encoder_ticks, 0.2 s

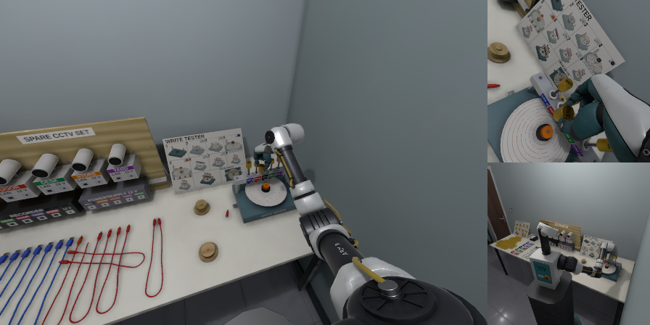R joints 37 30 85 40 -88 -17, 576 -390 233, 0 0 -100, 95 31 0, 12, tips 15 28 124, 15 64 125, 7 44 63, -10 42 56, -22 41 51. Torso joints 420. Base. Camera 72 -45 736, 70 -35 -62, -45 -89 0
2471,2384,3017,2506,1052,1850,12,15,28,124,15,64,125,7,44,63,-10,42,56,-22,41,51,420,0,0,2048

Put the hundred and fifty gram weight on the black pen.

2576,2385,2900,2470,1054,1834,0,16,40,121,17,52,122,7,44,63,-10,42,56,-21,40,52,421,0,0,2048
